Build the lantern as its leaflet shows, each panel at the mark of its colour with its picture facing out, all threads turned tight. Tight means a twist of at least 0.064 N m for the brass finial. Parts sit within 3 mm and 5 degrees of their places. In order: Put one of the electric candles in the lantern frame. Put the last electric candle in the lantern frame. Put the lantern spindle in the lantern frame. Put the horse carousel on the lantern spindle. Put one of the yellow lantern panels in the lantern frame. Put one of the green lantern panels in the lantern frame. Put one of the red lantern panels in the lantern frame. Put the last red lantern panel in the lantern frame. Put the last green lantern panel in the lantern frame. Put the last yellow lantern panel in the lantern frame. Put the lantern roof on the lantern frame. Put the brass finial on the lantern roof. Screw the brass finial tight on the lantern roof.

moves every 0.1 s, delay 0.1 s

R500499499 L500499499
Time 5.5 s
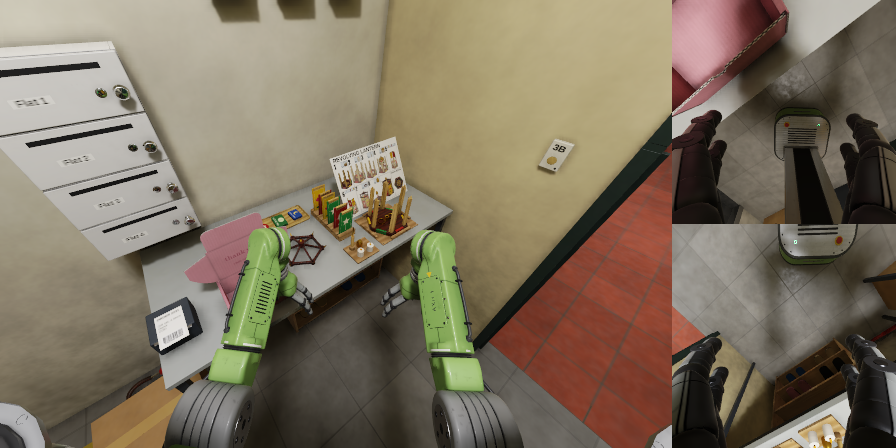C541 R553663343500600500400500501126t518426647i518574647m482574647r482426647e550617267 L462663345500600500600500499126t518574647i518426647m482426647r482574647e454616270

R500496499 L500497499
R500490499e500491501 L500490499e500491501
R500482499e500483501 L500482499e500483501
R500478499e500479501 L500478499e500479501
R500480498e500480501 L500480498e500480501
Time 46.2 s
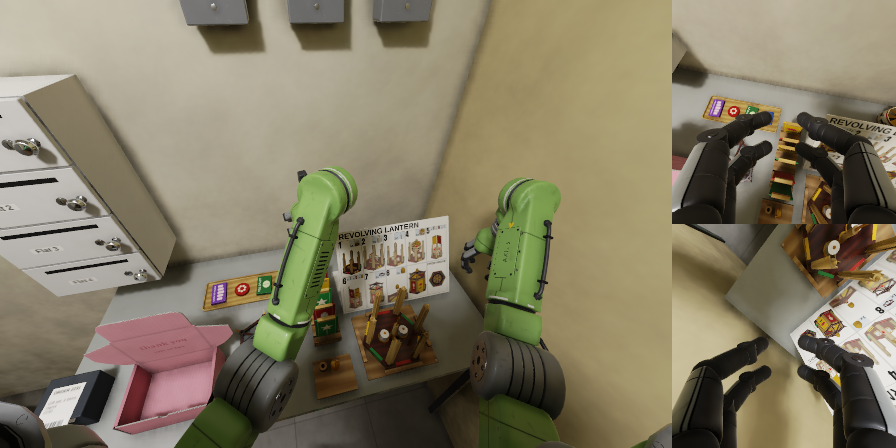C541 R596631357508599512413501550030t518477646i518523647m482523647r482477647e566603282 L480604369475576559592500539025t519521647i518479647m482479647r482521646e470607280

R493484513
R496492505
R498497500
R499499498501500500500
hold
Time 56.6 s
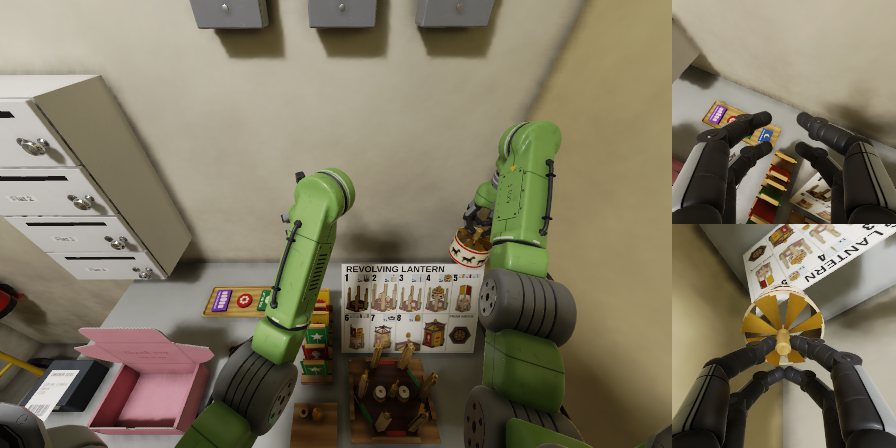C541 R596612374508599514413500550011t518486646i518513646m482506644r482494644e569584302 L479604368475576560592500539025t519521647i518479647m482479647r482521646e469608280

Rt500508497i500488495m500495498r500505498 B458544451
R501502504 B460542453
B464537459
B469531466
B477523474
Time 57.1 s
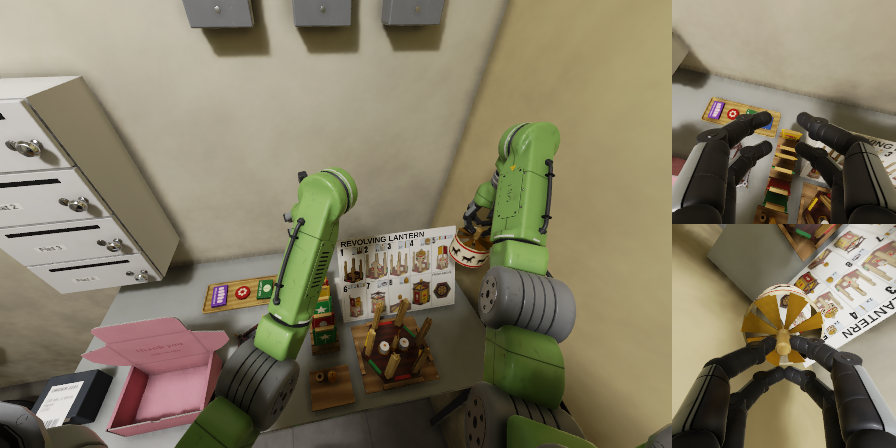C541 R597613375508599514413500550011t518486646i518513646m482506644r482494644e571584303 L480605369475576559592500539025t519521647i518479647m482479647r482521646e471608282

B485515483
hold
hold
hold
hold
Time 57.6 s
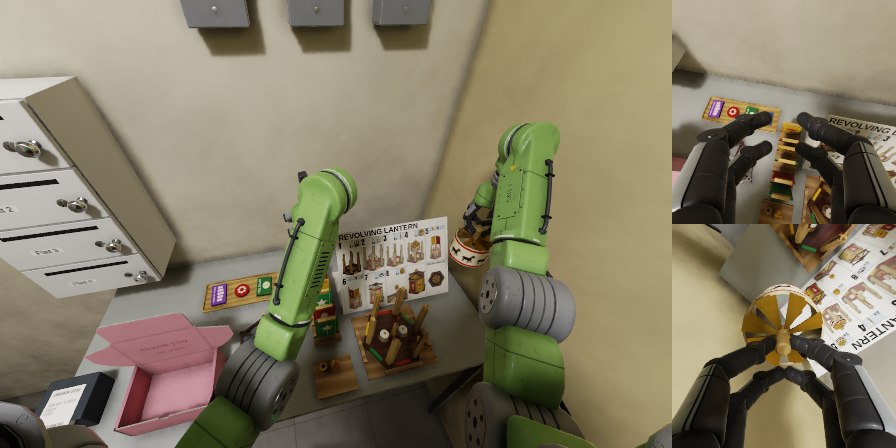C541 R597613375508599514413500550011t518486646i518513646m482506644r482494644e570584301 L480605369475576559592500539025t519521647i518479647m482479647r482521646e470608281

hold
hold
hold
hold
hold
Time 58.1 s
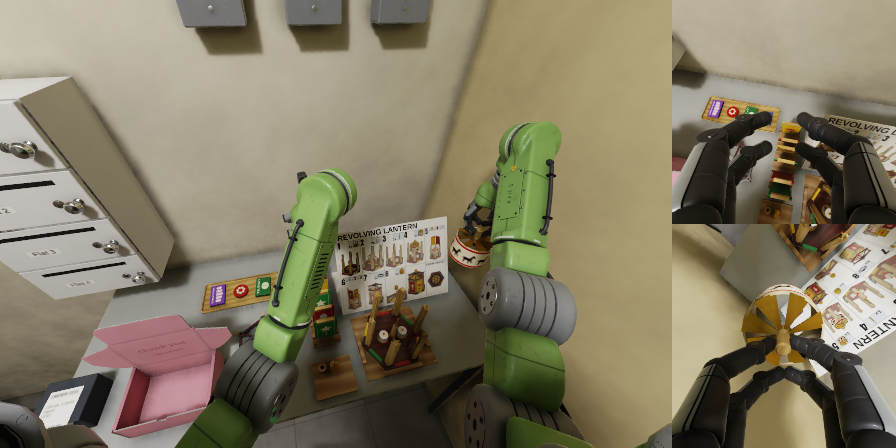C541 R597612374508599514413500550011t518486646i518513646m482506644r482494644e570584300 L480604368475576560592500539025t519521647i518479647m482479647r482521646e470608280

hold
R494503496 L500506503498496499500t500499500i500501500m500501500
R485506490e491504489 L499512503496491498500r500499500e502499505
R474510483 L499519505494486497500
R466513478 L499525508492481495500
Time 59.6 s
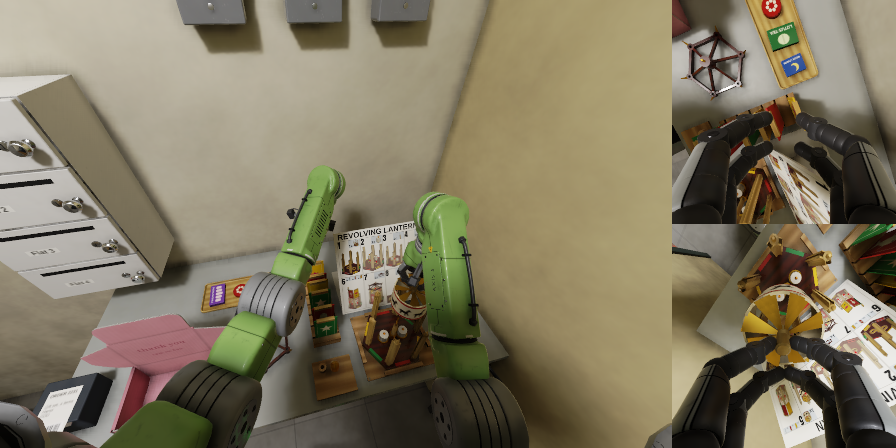C541 R551636346509599514415500552011t518486646i518513646m482506644r482494644e549608270 L480647384481598501512501599024t519520647i518480647m482480647r482520646e471600309

R491526494 L498532511502477487500
R497519497499500501500e500510498 L499528509502480489500e492507503
R500509499 L500522505503487493500
R500503498 L500516502502494496500
L499508499
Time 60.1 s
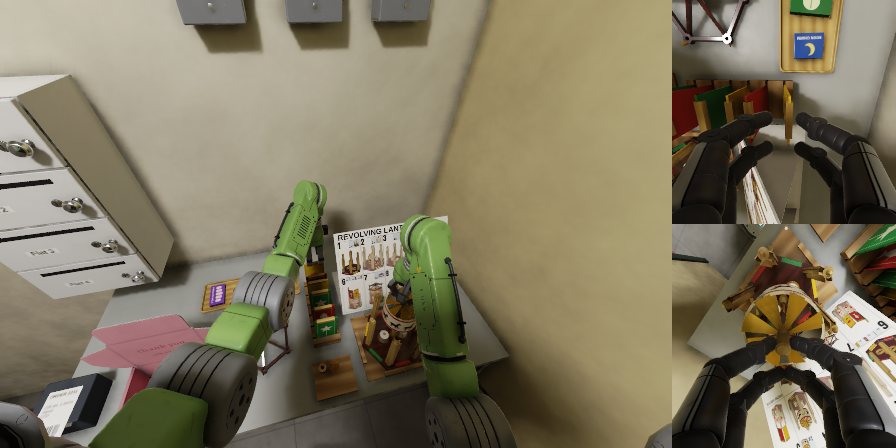C541 R548646344508599513415500552011t518486646i518513646m482506644r482494644e548616265 L480663388498600499477501597024t519520647i518480647m482480647r482520646e466605313

L500501499
L500500498501500499500
hold
hold
hold
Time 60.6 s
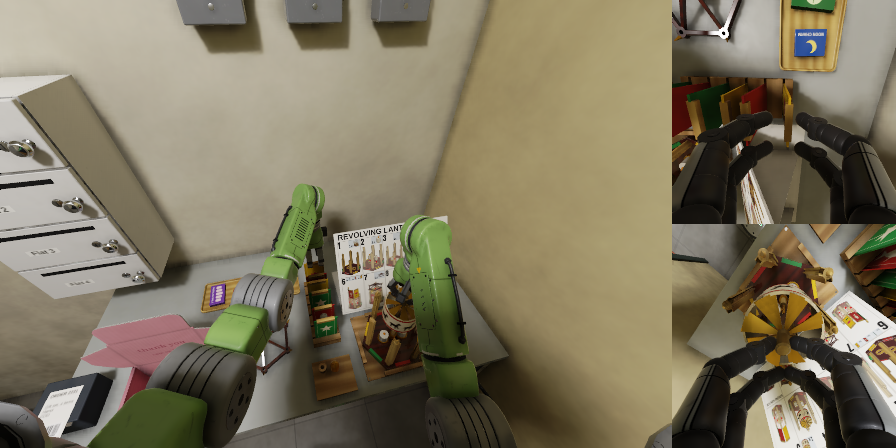C541 R548646344508599513415500552011t518486646i518513646m482506644r482494644e548617266 L480664389500600500476500597024t519520647i518480647m482480647r482520646e465606313

hold
hold
L500498497
R500500498
hold
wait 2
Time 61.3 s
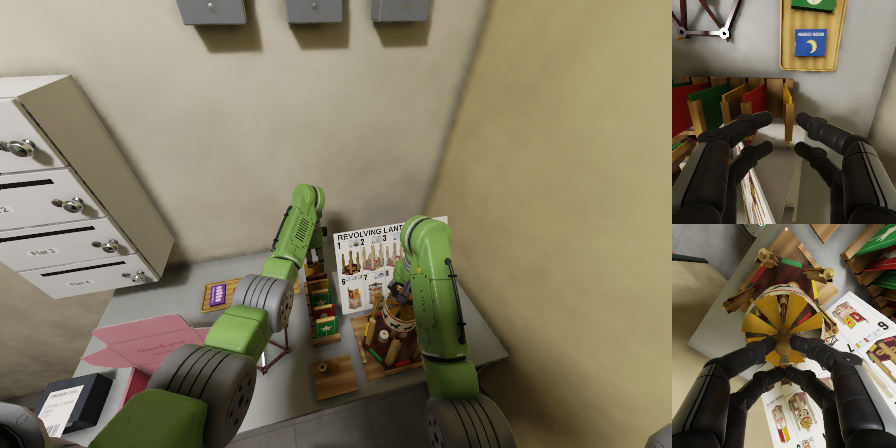C541 R548647344508599513415500552011t518486646i518513646m482506644r482494644e548617265 L480664389500600500476500597024t519520647i518480647m482480647r482520646e465606313

R499507499
R498516498500500499500
R499522498
R499525498
R500523499
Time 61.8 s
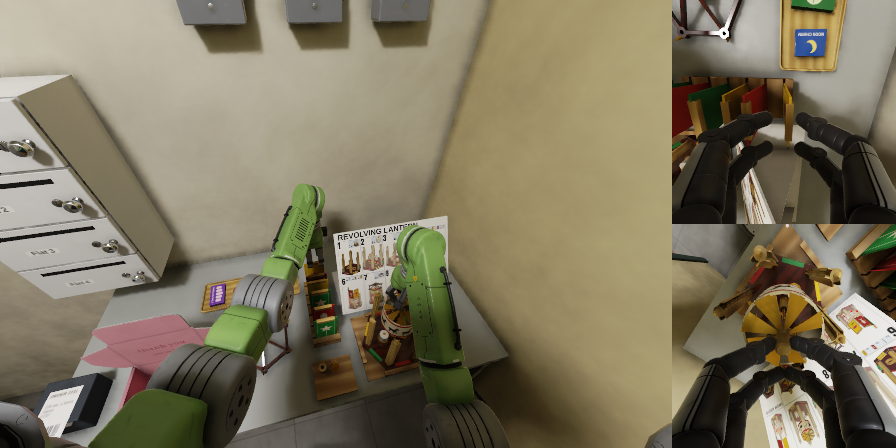C541 R547654344509599513415501552011t518486646i518513646m482506644r482494644e548621265 L480664389500600500476500597024t519520647i518480647m482480647r482520646e465606313

R500518499
R500513499
R499511498
R500510499501500500500
R500510499
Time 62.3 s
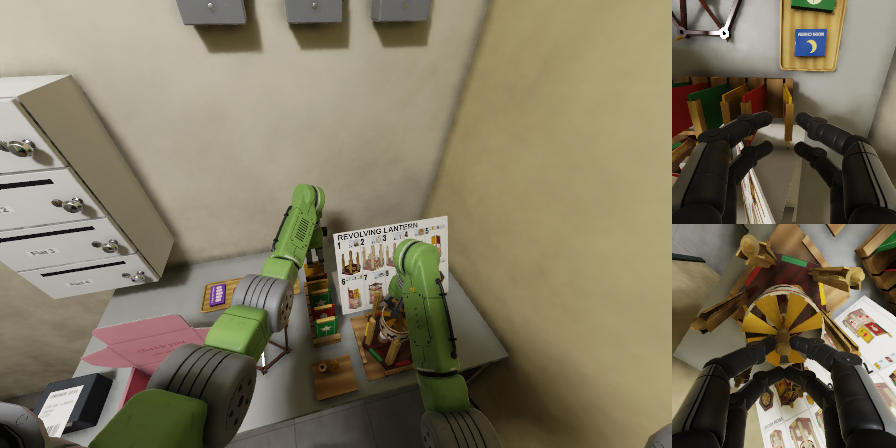C541 R547663344509599513415501552011t518486646i518513646m482506644r482494644e548627263 L480664389500600500476500597024t519520647i518480647m482480647r482520646e465606313

R500510498i500489496
R499508499
R500505499
hold
hold
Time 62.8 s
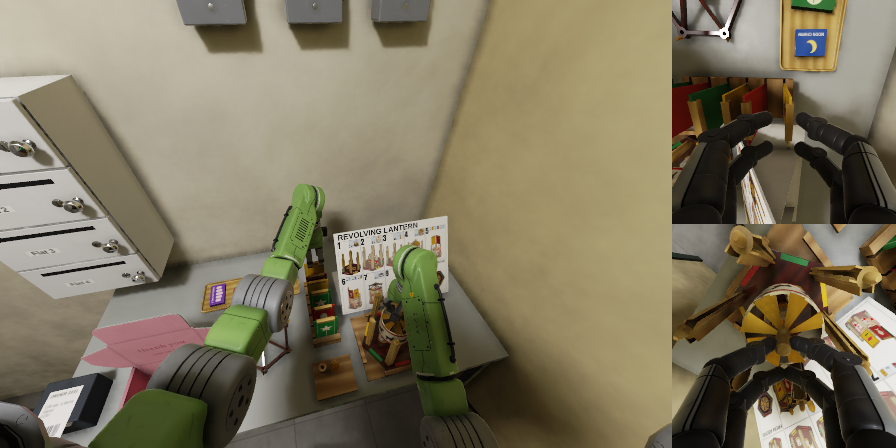C541 R548667344509599514415500552011t518486646i518513646m482506644r482494644e548629262 L480664389500600500476500597024t519520647i518480647m482480647r482520646e465606313

hold
L499505499
L499511500
L499513500
L500510499
L500509497
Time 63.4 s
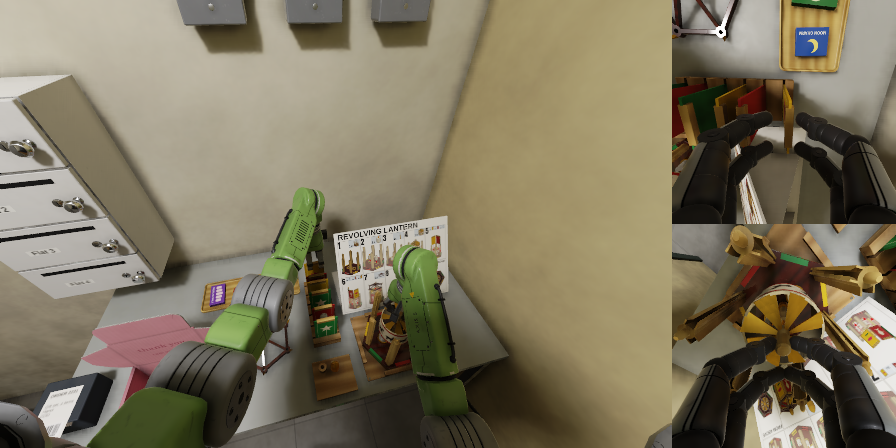C541 R548667344509599513415500552011t518486646i518513646m482506644r482494644e548629262 L480668389500600499476501597024t519520647i518480647m482480647r482520646e465607313

L500507497
L500504497
hold
hold
hold
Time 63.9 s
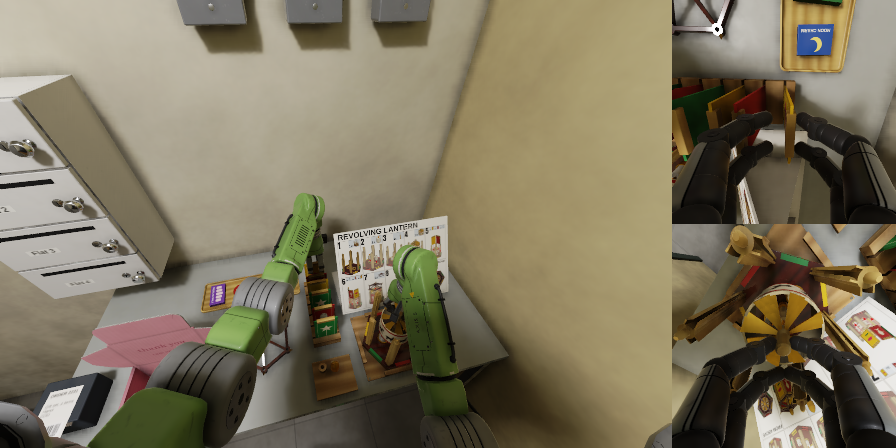C541 R548667344509599513415500552011t518486646i518513646m482506644r482494644e548629262 L480671389500600500476500597024t519520647i518480647m482480647r482520646e465608313

hold
R500501498t500506498i500492497m500497499r500503499 Lt500497500i500503500m500503500r500498500
R500500498t500502499i500497499m500499499r500501499 Lt500495500i500505500m500505500r500496500
Rt500499500i500501500m500501500r500499500 Lt500495500i500505500m500505500
R500498499t500499500i500501500m500501500r500499500 Lt500495500i500505500m500505500r500496500
R499491499t500498500i500502500m500502500r500498500 Lt500495500i500505500m500505500r500496500
R500483499t500498500i500502500m500503500r500497500 Lt500495500i500505500m500505500r500496500
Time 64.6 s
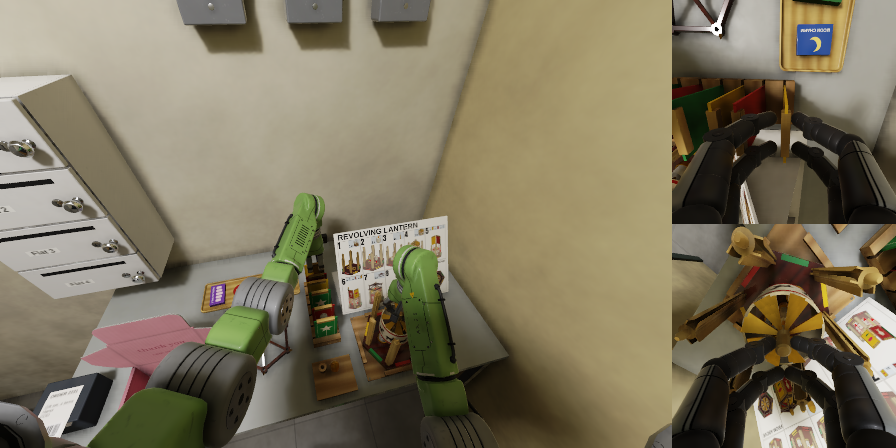C541 R548667344509599513415500552014t518485647i518515647m482508644r482492644e548629262 L480671388500600500476500597013t519514647i518485647m482485647r482516646e465608312

R503475501t500494500i500505500m500508501r500492501e500484507 Lt500495500i500506500m500506500r500496500
R507471504t500496500i500505500m500510502r500490502 Lt500500499i500501500m500503500r500496501e501499500
R516477511t500497500m500509502r500491502 Lt500501499i500500499m500501499r500496500
R527488518m500506501r500494501 L500499498t500490496i500514494m500513494r500489495
R536492523i500501500 L500490499t500481492i500525487m500525487r500478488
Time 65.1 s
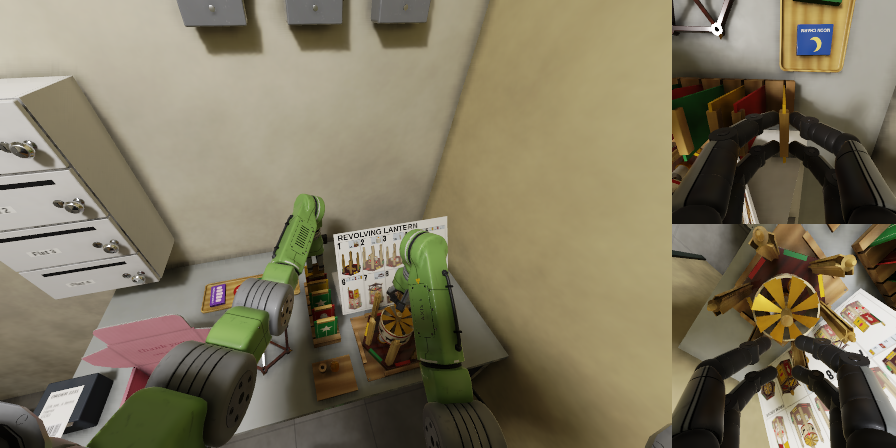C541 R551656347509599513415500552024t518480647i518520647m482517646r482483646e549623267 L480671389500600500477500597008t519512647i518488647m482489648r482512647e465609313

R541496521499499500500m500502500r500498500 L500482499t500476488i500533481m500533480r500470482
R545496511e516490515 L500471499e500494502
R548496499 L500461498
R546497485501499500500 L501451497m500531481
R542497474 L501446497
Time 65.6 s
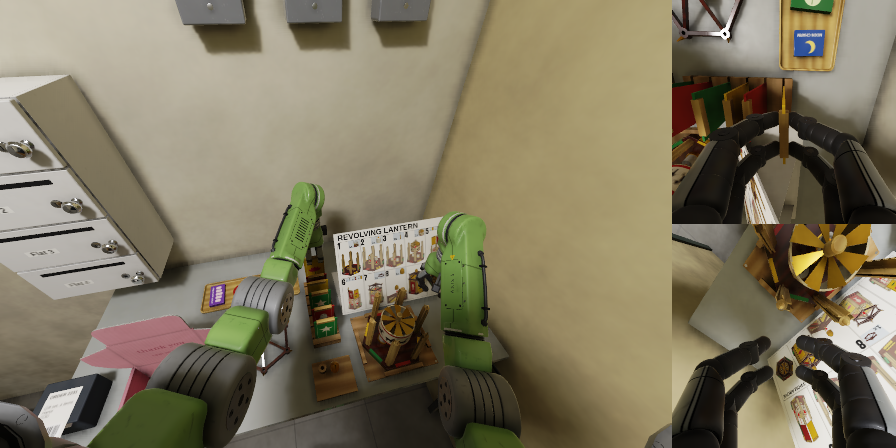C542 R574653354508599512414501551026t518479647i518521647m482520646r482480646e556618275 L480660388500600500476500597004t519509646i518490646m482491646r482511646e465607312

R540499469500500500500 L501445498
R538499470 L501446497500501501500
R535500472 L503451491499508501500
R531500475 L505461483499515500500
R522499481499499500500 L507478474499523500500
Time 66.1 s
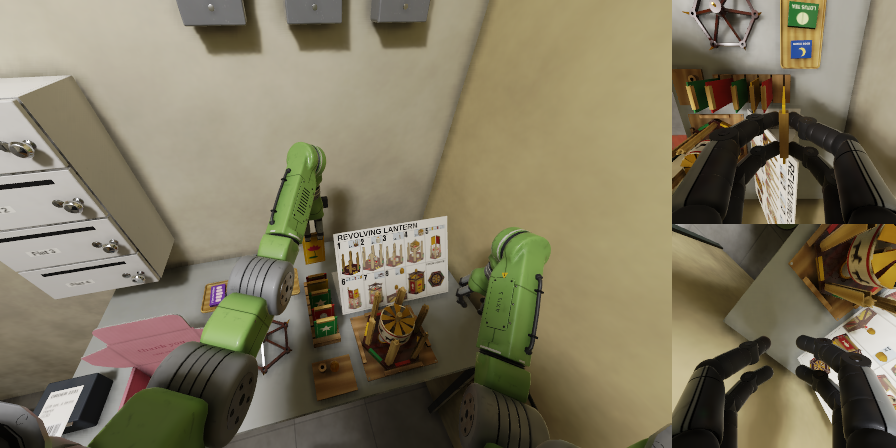C541 R596653340507599513414499551026t518479647i518521647m482520646r482480646e562619267 L481631387500600501481499598004t519509646i518490646m482491646r482511646e466593315

R513499487 L510492468499529500500
R506499493 L515498469499531500500
L520500472499531501500
L525501475499532501500
L527500477498532500500
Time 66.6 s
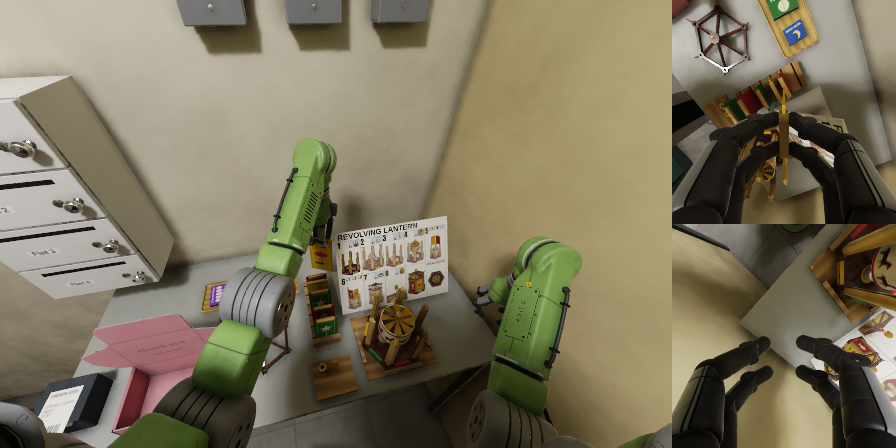C541 R604653335506599512413499550026t518479647i518521647m482520646r482479646e564619265 L489626373500600501532499595004t519509646i518490646m482491646r482511646e469590303

L527500477498531500500
L527500476499531500500
Re500501501 L527499476500532500500e509487483
Re500502501 L526499476500531500500e509489485
Re501502501 L526499477500530500500e510496488
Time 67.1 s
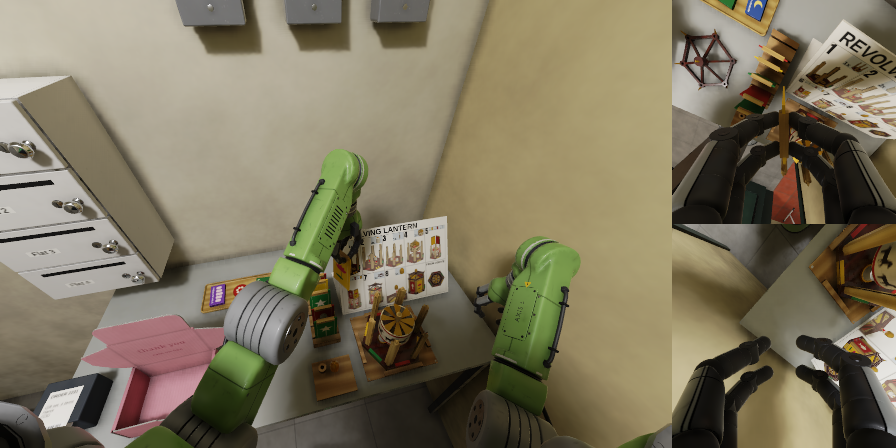C541 R604654335506599512413500550026t518479647i518521647m482520646r482479646e563620265 L505627361499600500581501559004t519509646i518490646m482491646r482511646e474587293

L527500477499531500500e511502491
Re499497499 L527499477499531499500
L527500478499531499500
L525499479500529500500e511500492
Re499499501 L522499480500526500500m500531482r500470482e510502493
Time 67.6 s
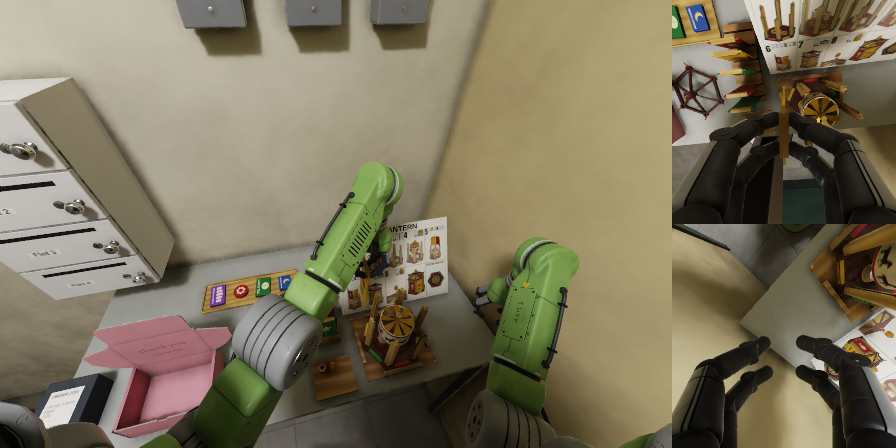C541 R604654335506599512413500550026t518479647i518521647m482520646r482479646e563620265 L520627349499600500600501503004t519509646i518490646m482491646r482511646e480587287

L516499484500519500500
L510499490500512499500
L503500495499506499500
hold
hold
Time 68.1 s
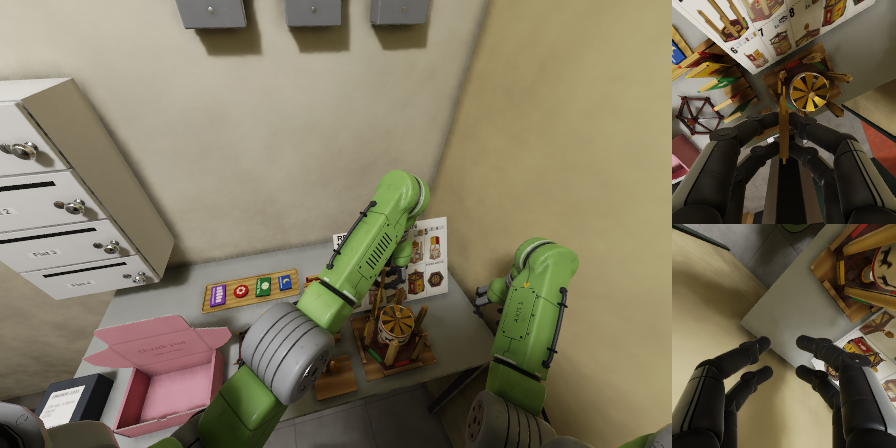C541 R603654335506599512413500550026t518479647i518521647m482520646r482479646e563620265 L528627343499600500596501471004t519509646i518490646m482491646r482510646e483587284

hold
L499499498
hold
L498500501501501500500
L497502506501502500500
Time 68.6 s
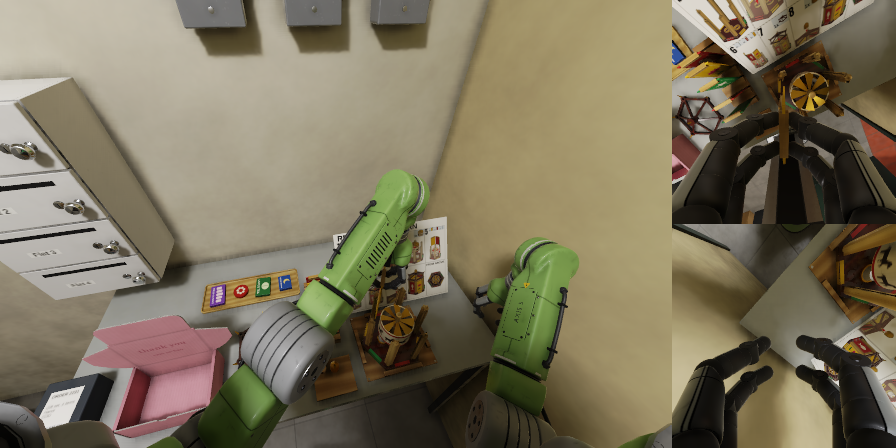C541 R603654335506599512413500550026t518479647i518521647m482520646r482479646e563620265 L528627342500600499596500472004t519509646i518490646m482491646r482510646e483587284

L496505507501502499500
L497508504
L497511501501501500500
L498511499
L499513498
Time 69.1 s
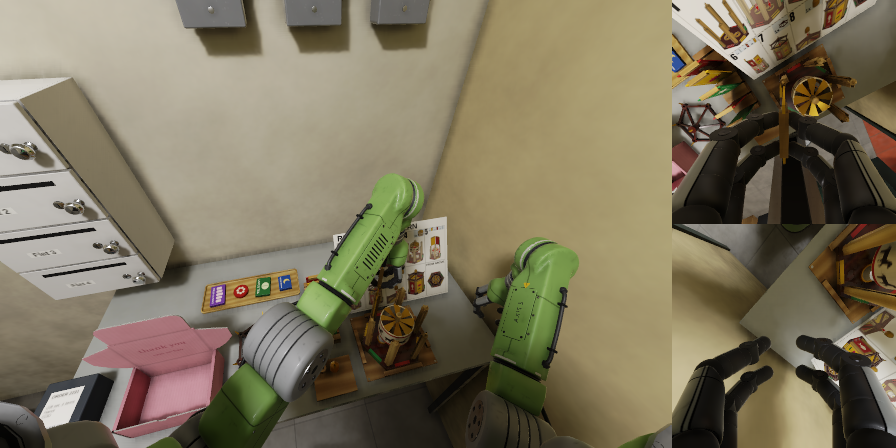C541 R603654335507599512413500550026t518479647i518521647m482520646r482479646e563620265 L527631345500600501595500469004t519509646i518490646m482491646r482510646e483590285

L499517498
L498525499
L499533499
L499538499
L498540499
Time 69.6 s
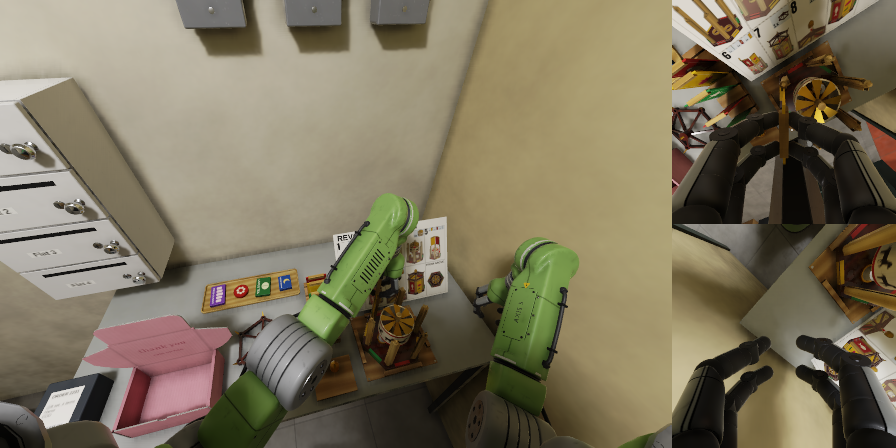C541 R603654335506599512413500550026t518479647i518521647m482520646r482479646e563620265 L527643345500600501595501469004t519509646i518490646m482491646r482510646e482598285

L498540499
L499538499
L499531499
L499522499
L499514499
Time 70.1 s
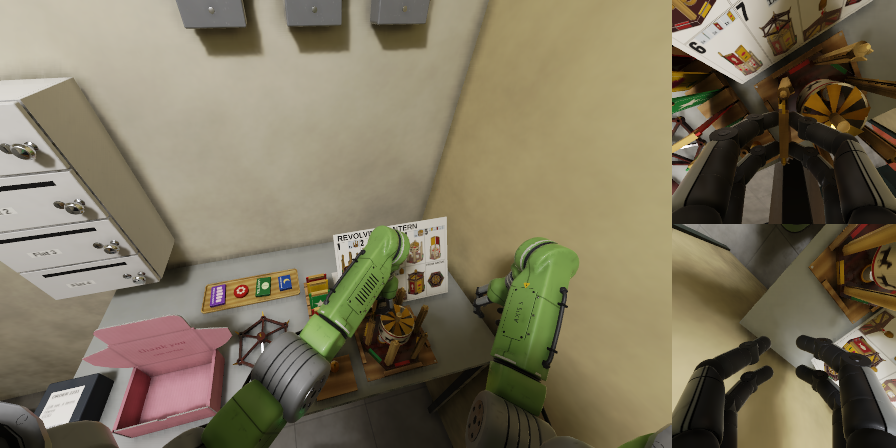C541 R604654335507599512413500550026t518479647i518521647m482520646r482479646e563620265 L527664345499600501595501469004t519509646i518490646m482491646r482510646e482610283

L499510498e499511500
L499506498e500509500
L499502499e500503501
Le500500501
hold
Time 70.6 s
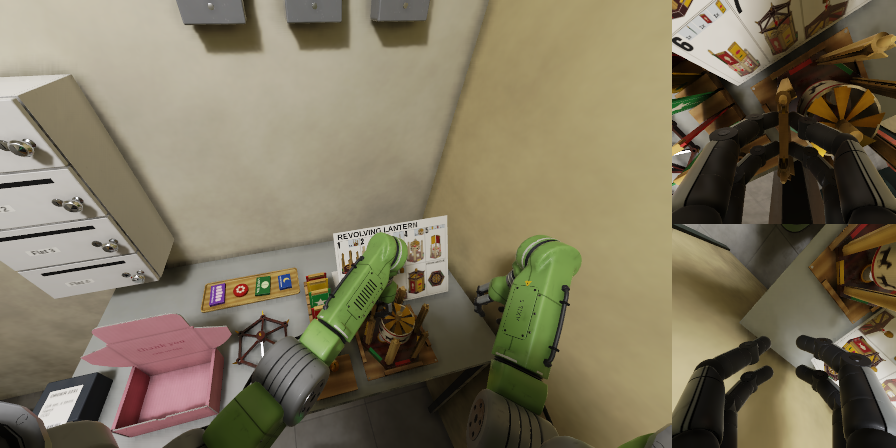C541 R604652335507599512413500550026t518479647i518521647m482520646r482479646e563619266 L527668346500600502595501469004t519509646i518490646m482491646r482510646e481613283

hold
Lt500488495i500517493m500516493r500484492
L499500499t500499500i500501500m500501500r500499500
L499499499t500501500i500499500m500499500r500501500
L499498499t500501500i500499500m500499500r500501500
L499491499t500502499i500499499m500499499r500501499
L498482499500499500500t500502499i500498499m500498499r500502499
L495475500500494500500t500509499i500492499m500491499r500508500
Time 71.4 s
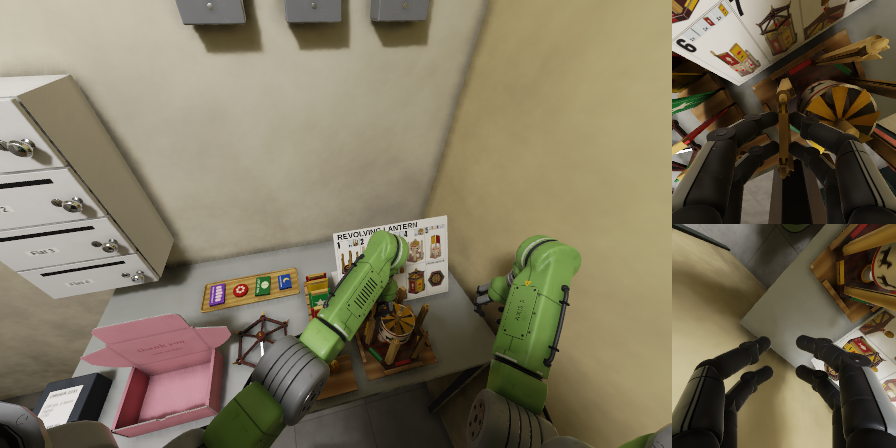C541 R604653335506599512413500550026t518479647i518521647m482520646r482479646e563619265 L527665345500600501595501469010t519512646i518487647m482488647r482513646e481612283

L490473502500487500500t500508500i500493500m500492500r500508501
L485483504500479500500r500505501
L481495505500474500500
L479502506499471500500
L479502506499470500500
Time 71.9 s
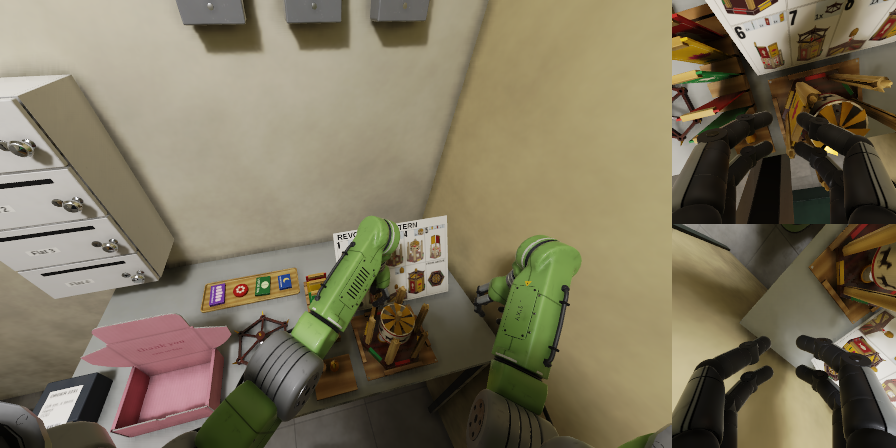C541 R603653335506599512413500550026t518479647i518521647m482520646r482479646e563619265 L521657348500600501600500504024t519520646i518480646m482480646r482520646e479609284

L479502506500471500500
L480501506500471500500
L479502505500470500500
L479502505500471500500
L479502506500471500500
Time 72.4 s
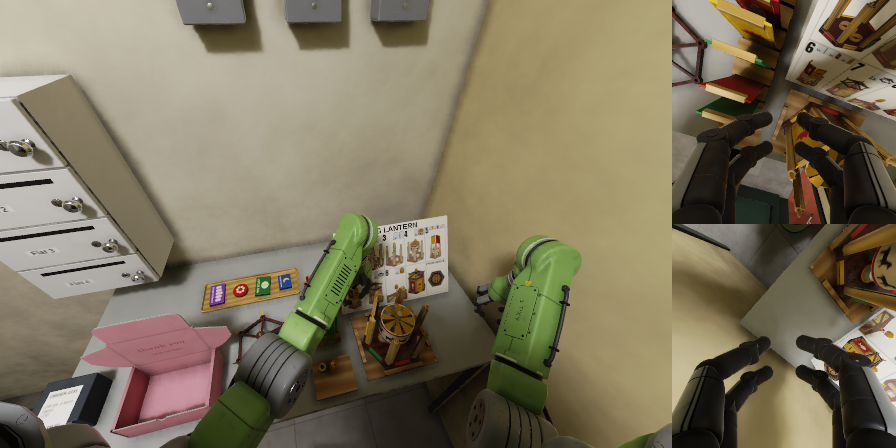C541 R604653335506599512413500550026t518479647i518521647m482520646r482479646e563619265 L509658351500600501582500558025t519520646i518480646m482480646r482520647e474613285

L479501506500471500500
L479502506500471500500
L480502506500470500500
L480501506500470500500
L479501506500471500500
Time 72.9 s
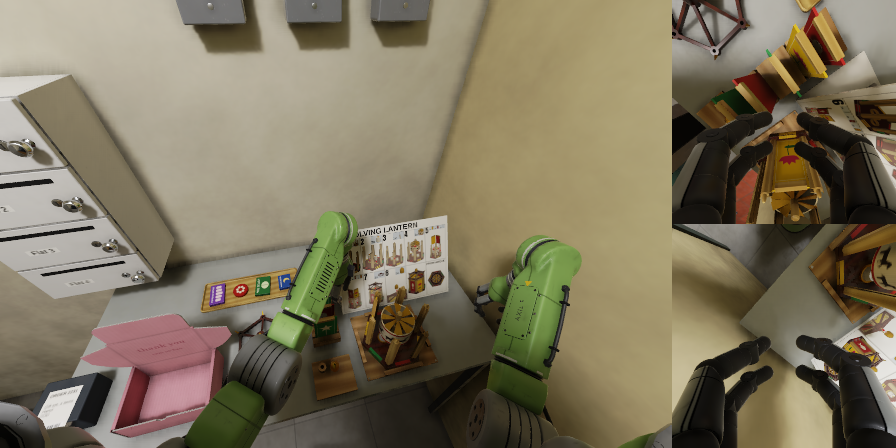C541 R604653335506599512413500550026t518479647i518521647m482520646r482479646e564619265 L499659355500600500538500593025t519520646i518480646m482480646r482520647e470616286

L479502506500471500500
L480502505500472500500
L482501505500475500500
L484502504500479500500
L490505502500486500500
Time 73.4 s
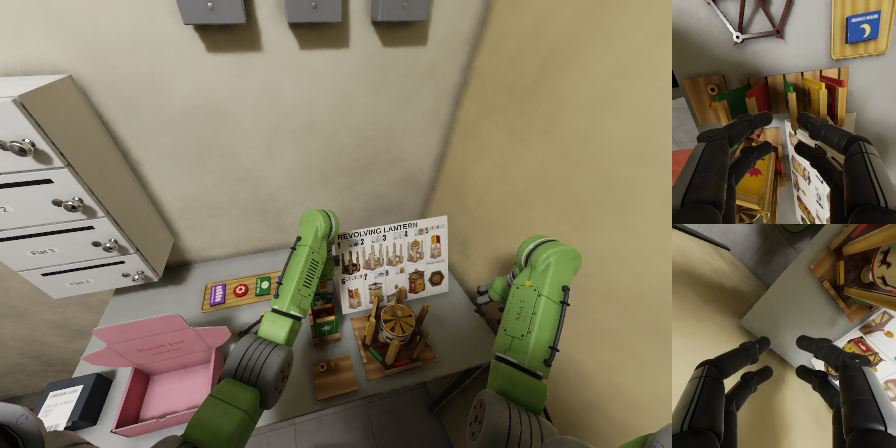C541 R604653335506599512413500550026t518479647i518521647m482520646r482479646e564619265 L489661359500600500487500599025t519520646i518480646m482480646r482520647e466619288

L495508500500493500500
L497505500
hold
L499500498500500500500
hold
hold
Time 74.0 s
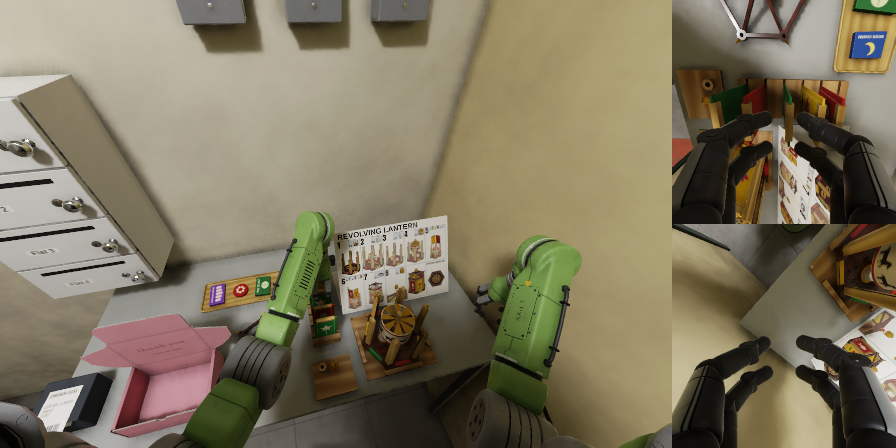C541 R604653335506599512413500550026t518479647i518521647m482520646r482479646e564619265 L486663359500600500477500597025t519520646i518480646m482480646r482520647e464621288

hold
hold
L499500500
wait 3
L499505499
L499510500
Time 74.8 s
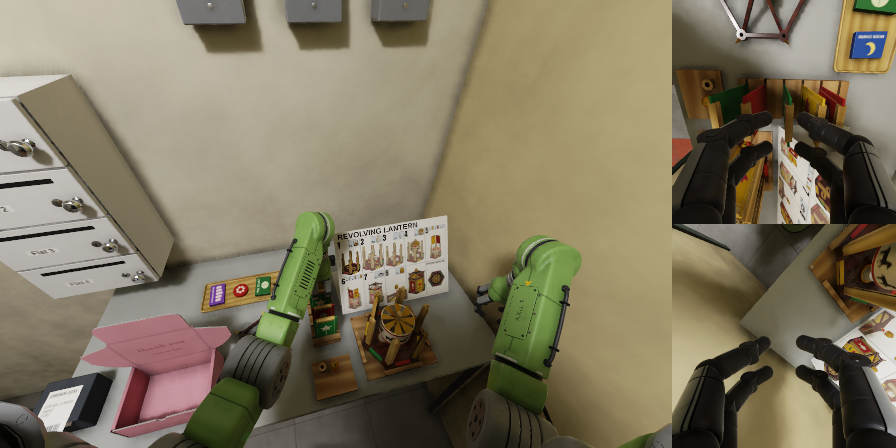C541 R604653335507599512413500550026t518479647i518521647m482520646r482479646e564619265 L486663360500600500477500597025t519520646i518480646m482480646r482520647e465621288

L498512500
L498511499
L499509498
L500507497
L500504497
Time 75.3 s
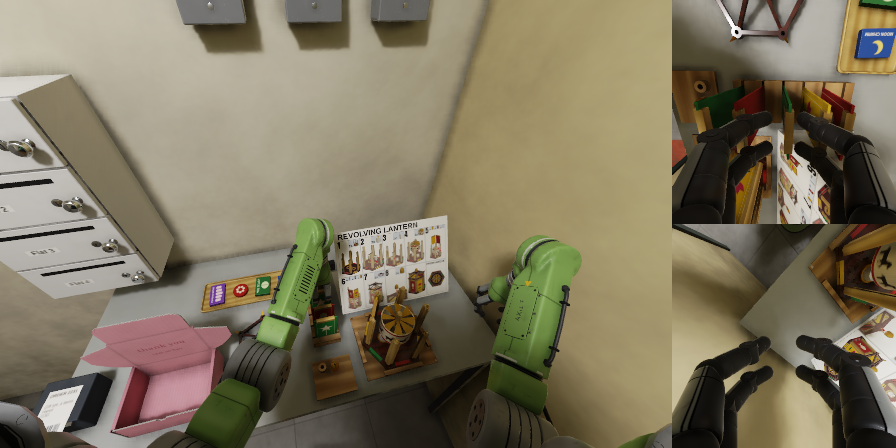C541 R604653335507599512413500550026t518479647i518521647m482520646r482479646e564619265 L486669360500600500477500597025t519520646i518480646m482480646r482520647e464624288

hold
hold
Lt500496500i500505500m500504500r500495500
hold
Lt500496500i500505500m500504500r500495500
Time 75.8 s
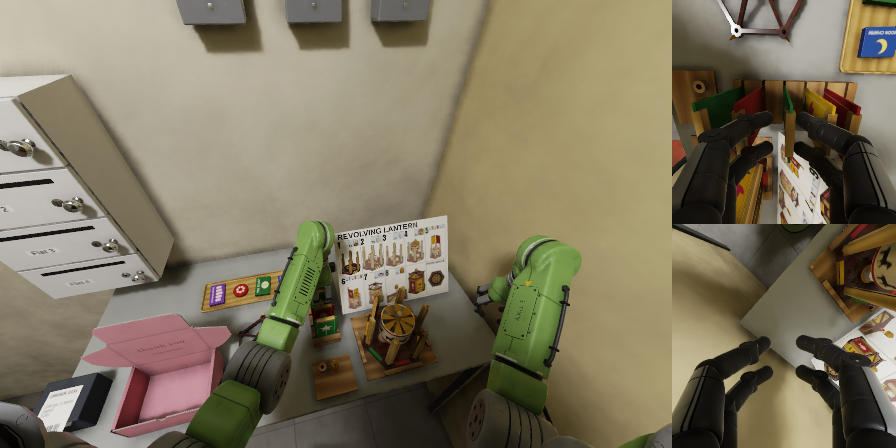C541 R604653335507599512413500550026t518479647i518521647m482520646r482479646e564619265 L486671359500600500477500597021t519518646i518482647m482481646r482518647e464625287

L499500499t500496500i500505500m500504500r500495500
Lt500496500i500505500m500504500r500495500
Lt500496500i500505500m500504500r500495500
Lt500496500i500505500m500504500r500495500
Lt500496500i500501500m500504500r500498500
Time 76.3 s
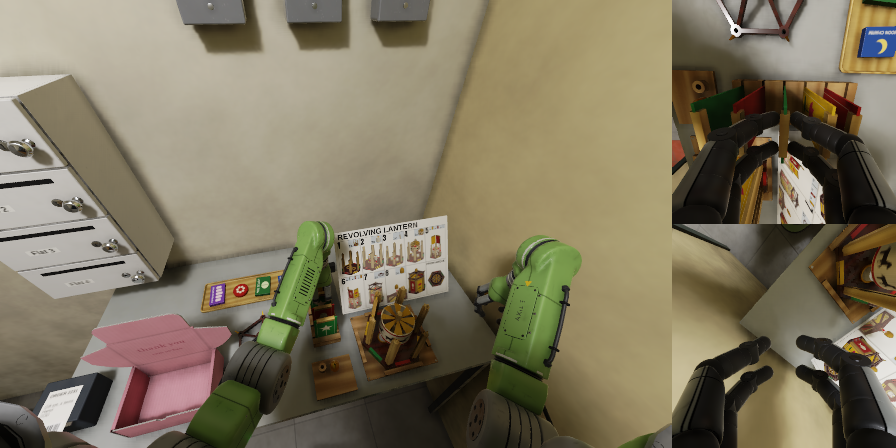C541 R604653335507599512413500550026t518479647i518521647m482520646r482479646e564619265 L486671359500600500477500597008t519513646i518488647m482487646r482511647e464625287

Lt500497499i500506497m500505498r500494497
Lt500489495i500519491m500517492r500482491
Lt500481490i500530483m500528484r500471483
Lt500479488i500531481m500530482r500469481
L499494499m500529483r500470482
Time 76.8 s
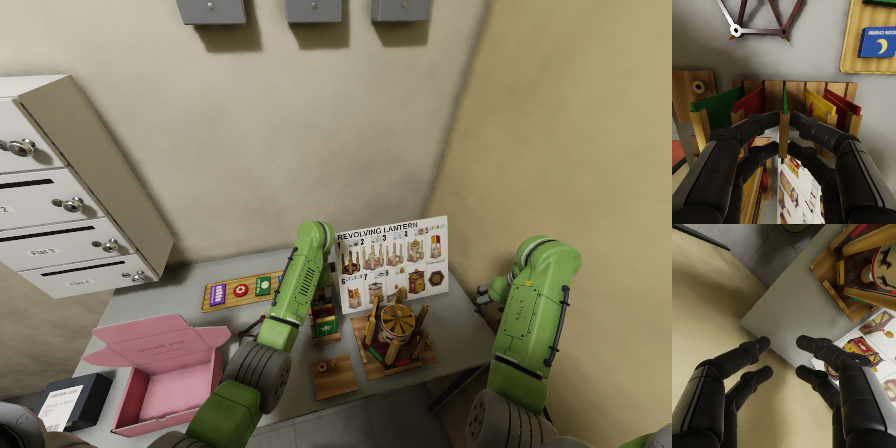C541 R604653335507599512413500550026t518479647i518521647m482520646r482479646e564619265 L486671359500600500477500597004t519510646i518490646m482489646r482509646e464625287

L499485499t500480489i500530482
L500476499
L503467499
L507458500
L511452502
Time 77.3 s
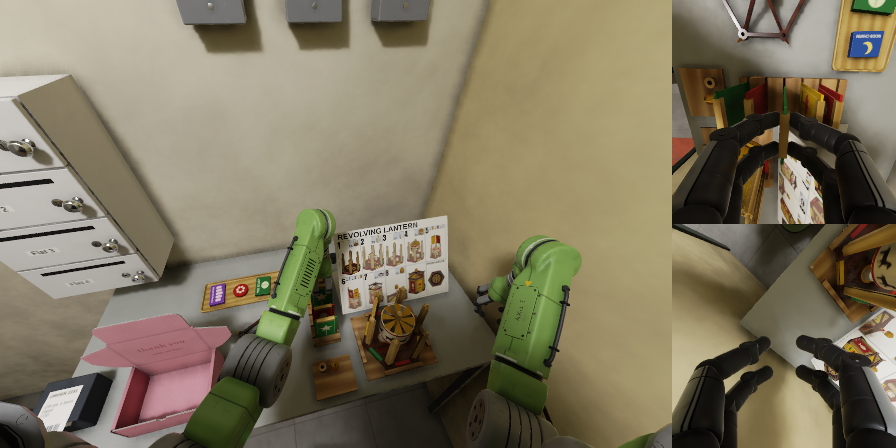C541 R604653335507599512413500550026t518479647i518521647m482520646r482479646e564619265 L488659360500600500477500597004t519510646i518490646m482489645r482509646e465620288

L514449503
L516447503
L518449502500496500500
L522454500500490500500
L525467498500483500500
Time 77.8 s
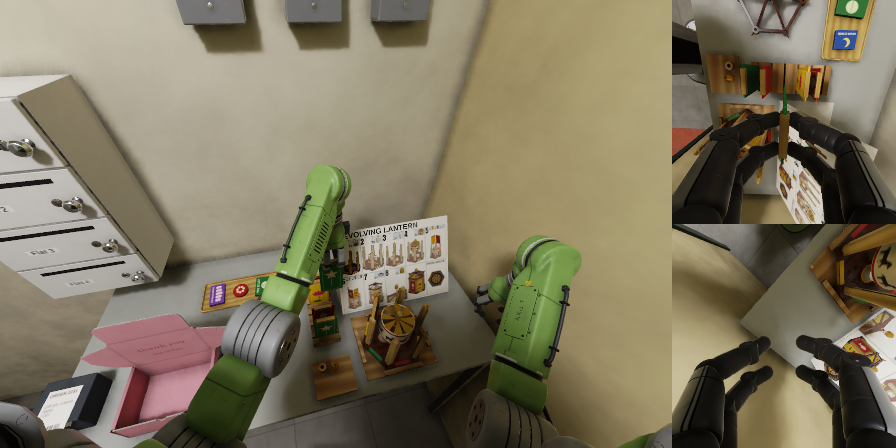C541 R604653335507599512413500550026t518479647i518521647m482520646r482479646e564619265 L497631362500600500472500596004t519510646i518490646m482489645r482509646e470599294

L528484496500475500500
L529496494500470500500
L529499494500469499500
L529499494500469499500
L528499494500468500500
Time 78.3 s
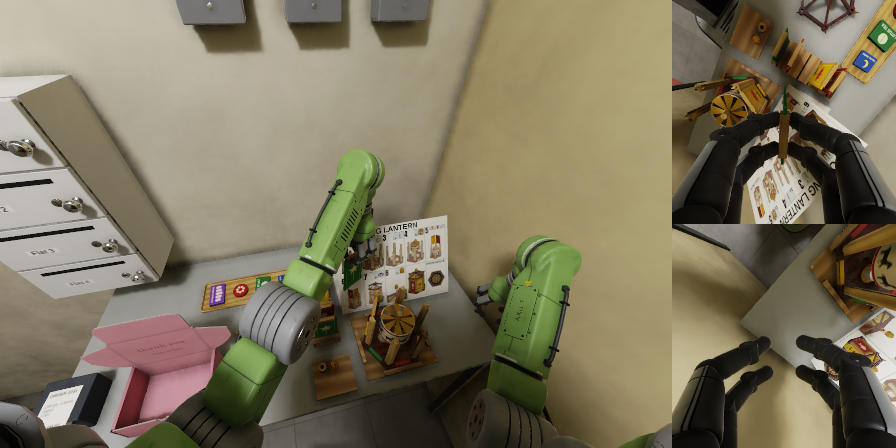C541 R604653335507599512413500550026t518479647i518521647m482520646r482479646e563619265 L513625360500600500429500570004t519510646i518490646m482489645r482509646e478590296

L528499494501468500500
L529499494501469499500
L529500493500469499500
L528499493500468499500
L528499494501468499500
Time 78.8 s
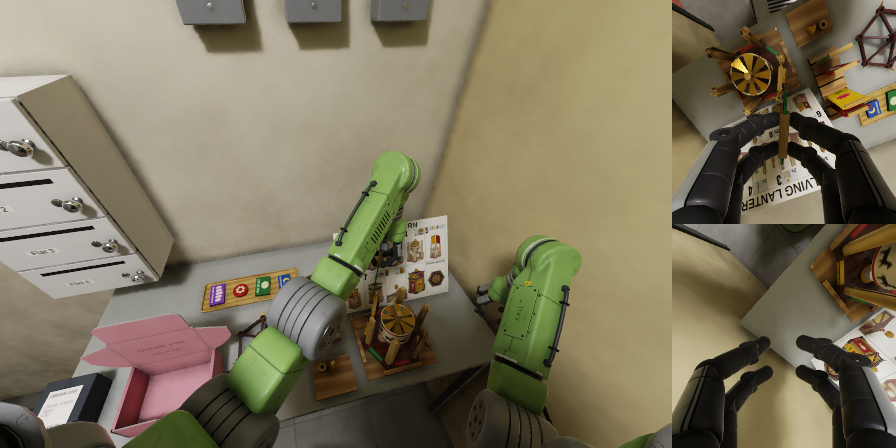C541 R603653335507599512413500550026t518479647i518521647m482520646r482479646e563619265 L530625357499600499402499517004t519510646i518490646m482489645r482509646e488590298

L529499494501469499500
L529499494501469499500
L528499494500468499500
L527499494500469499500
L525499494501472499500
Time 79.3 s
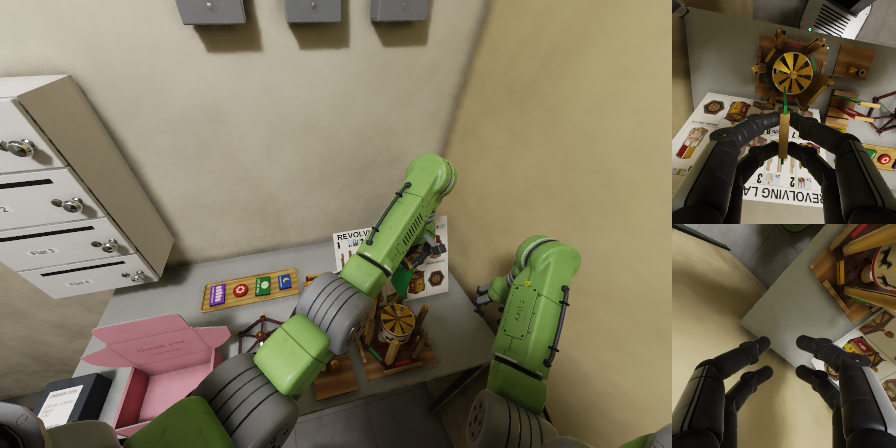C541 R603653335507599512413500550026t518479647i518521647m482520646r482479646e563619265 L546625355499600499409499458004t519510646i518490646m482489645r482509646e499590300

L520499495501477499500
L514498496501484499500
L506498497501491499500
Le499484497
L498499498
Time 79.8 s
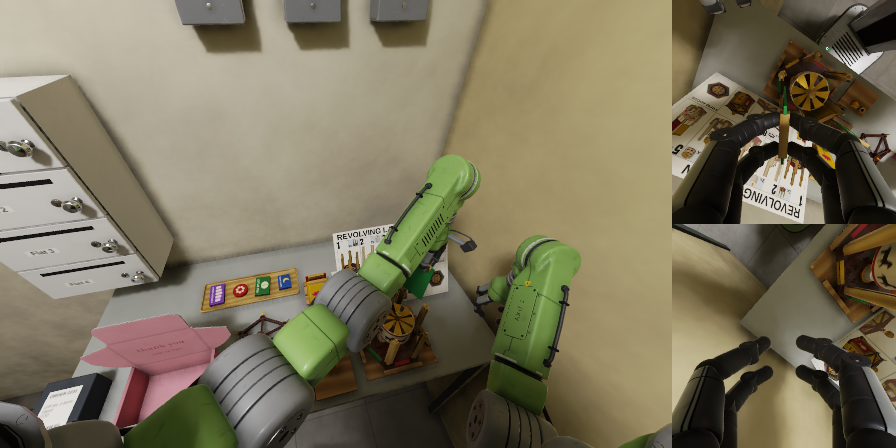C541 R603653335506599512413500550026t518479647i518521647m482520646r482479646e563619265 L555625354500600500427500431004t519510646i518490646m482489645r482509646e505589300

L498499498500500500500
Le496484496
hold
hold
hold
L497498497
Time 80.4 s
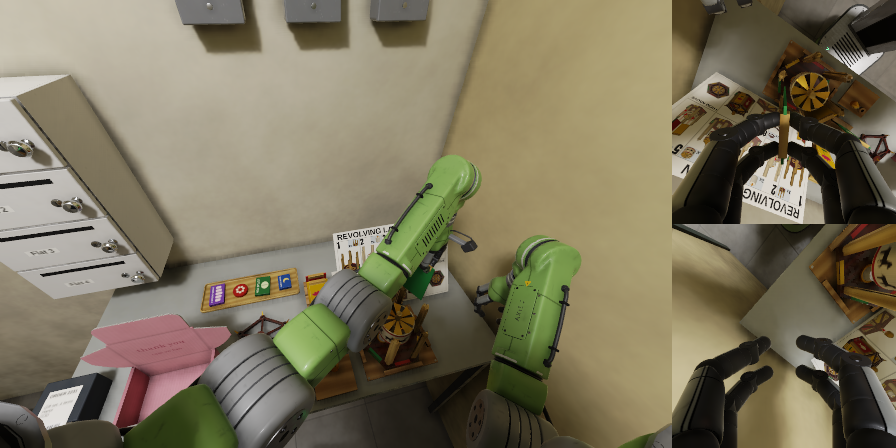C541 R603653335506599512413500550026t518479647i518521647m482520646r482479646e563619265 L555625354500600500427500431004t519510646i518490646m482489645r482509646e505589300

hold
hold
hold
L503501497500499500500
L507503496500498499500
L506506496500498499500
